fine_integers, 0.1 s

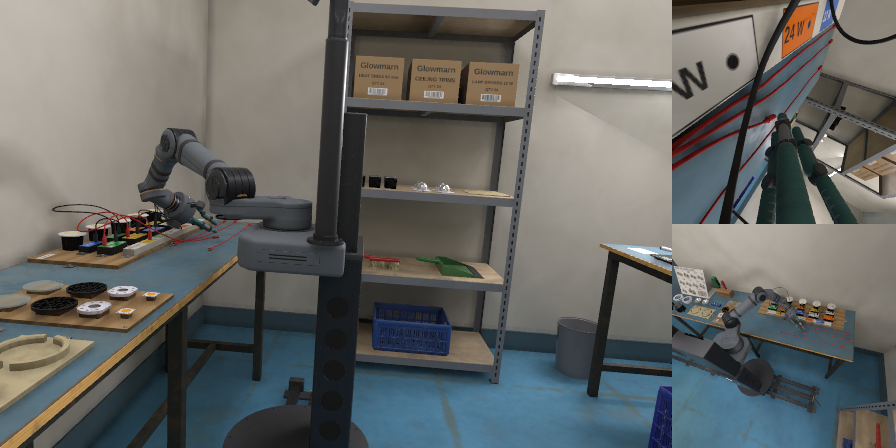R 415 -442 805, -45 -74 -50, 61 -66 43, 24. Base. Camera -139 1271 1124, 5 -99 -16, -100 -6 6
41546,-44207,80522,21701,5610,-9239,2412,0,0,0

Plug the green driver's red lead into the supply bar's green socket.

41368,-43987,78722,21715,5634,-9215,2413,-3,-5,3
